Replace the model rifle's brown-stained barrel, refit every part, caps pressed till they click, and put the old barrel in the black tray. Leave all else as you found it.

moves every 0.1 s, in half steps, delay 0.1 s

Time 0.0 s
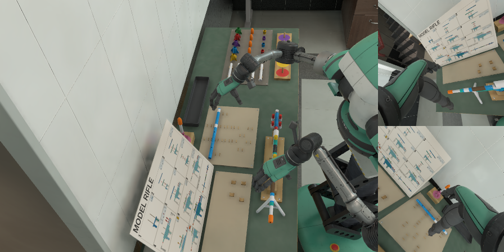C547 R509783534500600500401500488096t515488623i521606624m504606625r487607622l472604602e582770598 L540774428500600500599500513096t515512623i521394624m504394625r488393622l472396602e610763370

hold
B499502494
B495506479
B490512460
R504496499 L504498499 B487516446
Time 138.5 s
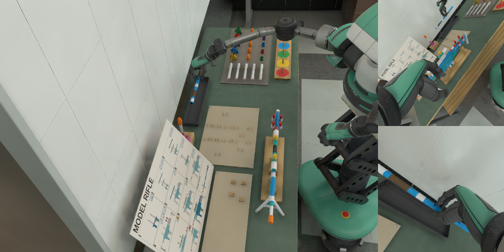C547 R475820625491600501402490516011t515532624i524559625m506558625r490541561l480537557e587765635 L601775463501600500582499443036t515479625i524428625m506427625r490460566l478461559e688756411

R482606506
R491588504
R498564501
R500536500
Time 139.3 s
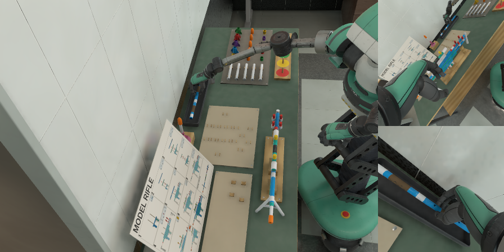C547 R471845626490599501402490515011t515532624i524559625m506558625r490541561l480537557e581776623 L601775463501600500582499443036t515479625i524428625m506427625r490460566l478461559e688756411

hold
hold
R500500500
R499504498
R497510497
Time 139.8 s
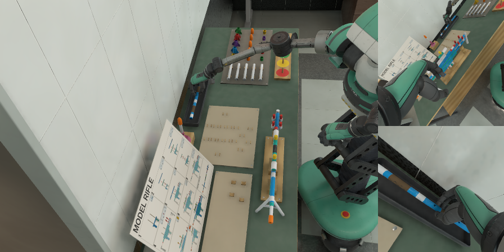C547 R471846626490599501402490515011t515532624i524559625m506558625r490541561l480537557e581777623 L601775463501600500582499443036t515479625i524428625m506427625r490460566l478461559e688756411

R497512497498500501500
R497512497
R498510500
R500510500
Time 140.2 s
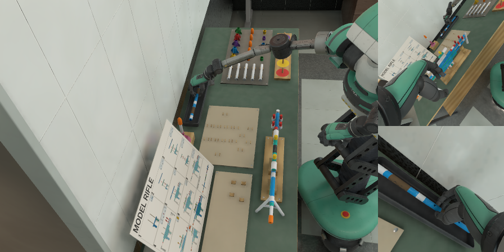C547 R470848626489599499402489515011t515532624i524559625m506558625r490541561l480537557e580778621 L601775463501600500582499443036t515479625i524428625m506427625r490460566l478461559e688756411

R500510500
R500510500
R500512500
R502512500
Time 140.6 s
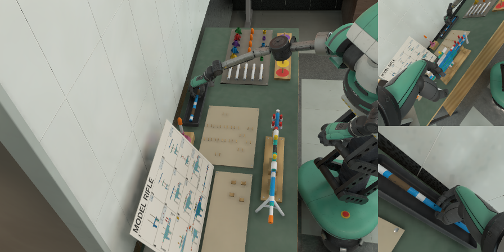C547 R470850626489599499402489515011t515532624i524559625m506558625r490541561l480537557e580779619 L601775463501600500582499443036t515479625i524428625m506427625r490460566l478461559e688756411

R502512500
R502510500
R500498500
R500498500
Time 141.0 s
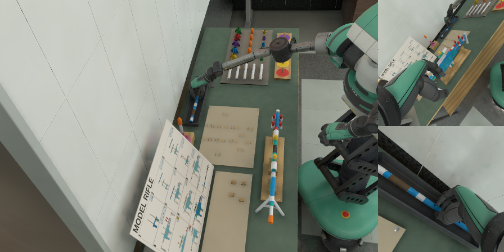C547 R470852626489599499402489515011t515533624i524559625m506558625r490541561l480537557e579781617 L601775463501600500582499443036t515479625i524428625m506427625r490460566l478461559e688756411

hold
hold
hold
hold
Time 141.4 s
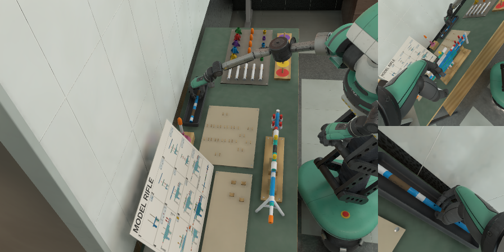C547 R470851626489599500402489515011t515532625i524559625m506558625r490541561l480537557e580780618 L601775463501600500582499443036t515479625i524428625m506427625r490460566l478461559e688756411

R500500500
R500502500
R500504500
R500506500
R500500500
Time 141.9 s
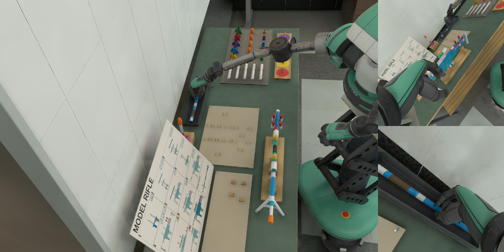C547 R470852626489599500402489515011t515532624i524559625m506558625r490541561l480537557e579781618 L601775463501600500582499443036t515479625i524428625m506427625r490460566l478461559e688756411

hold
hold
hold
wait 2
Rt501509498i499496499m500495498l500499501
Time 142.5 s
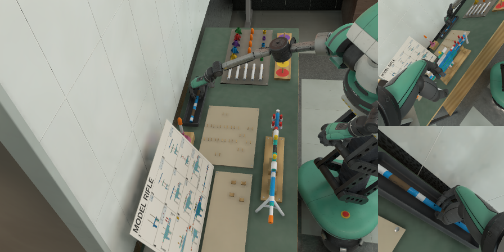C547 R470852626489599500402489515011t515532625i524559625m506558625r490541561l480537557e579780618 L601775463501600500582499443036t515479625i524428625m506427625r490460566l478461559e688756411

R500502500t500503499i500498499m500498499
R500500500t500499500i500501500m500501500l500501500
R500496500t500499500i500501500m500501500l500501499
R500480500t500498500i500502500m500502500
R500458500t500498500i500503500m500503500l501500500
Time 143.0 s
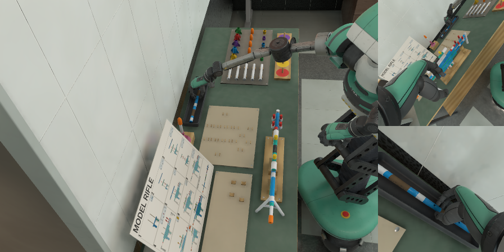C547 R470851626489599500402489515014t515531625i524560625m506559625r490541561l479537557e579780618 L601775463501600500582499443036t515479625i524428625m506427625r490460566l478461559e688756411

R500428500t500495500i500506500m500507500r500500501l501500501
R502408500t500494500i500507500m500508500r500500502l500501501
R511398498l500501502
R522400495t500498500m500503500r500500502l500501502
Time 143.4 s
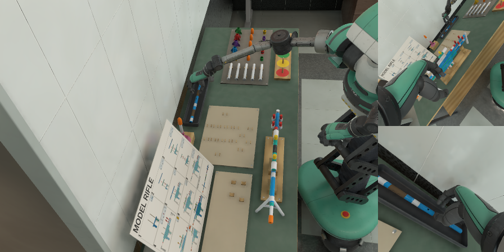C547 R470839626489599500402489516025t515526625i524566625m506566625r490541562l479537558e582774626 L601775463501600500582499443036t515479625i524428625m506427625r490460566l478461559e688756411

R532406493r500500502l500501501
R537414492r500500502
R532434493r500500502
R522454493
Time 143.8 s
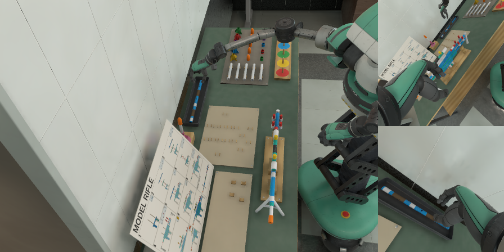C547 R476821625489599500402489516030t515524625i524569625m506569625r490541564l479539559e588765637 L601775463501600500582499443036t515479625i524428625m506427625r490460566l478461559e688756411

R514476495r500499501
R507488497
hold
hold
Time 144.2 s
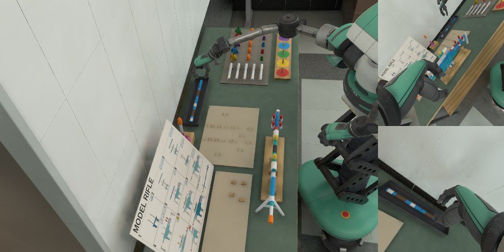C547 R480814624489599500402489516030t515524625i524569625m506569625r490540566l479539559e591763640 L601775463501600500582499443036t515479625i524428625m506427625r490460566l478461559e688756411

hold
hold
hold
R500500498
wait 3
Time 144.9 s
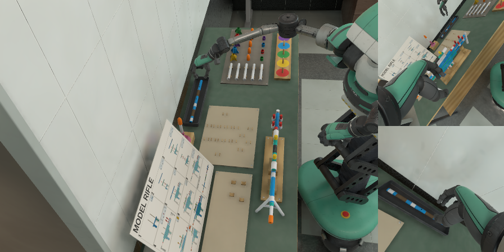C547 R480814623489599499402490515030t515524625i524569625m506569625r490540566l479539559e591763640 L601775463501600500582499443036t515479625i524428625m506427625r490460566l478461559e688756411

hold
hold
hold
hold
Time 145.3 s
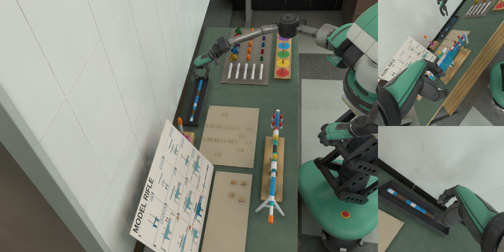C547 R480814623489599499402490515030t515524625i524569625m506569625r490540566l479539559e591763640 L601775463501600500582499443036t515479625i524428625m506427625r490460566l478461559e688756411

hold
hold
hold
hold
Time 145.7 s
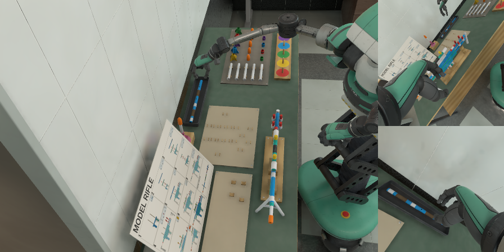C547 R480814623489599499402490515030t515524625i524569625m506569625r490540566l479539559e591763640 L601775463501600500582499443036t515479625i524428625m506427625r490460566l478461559e688756411

done
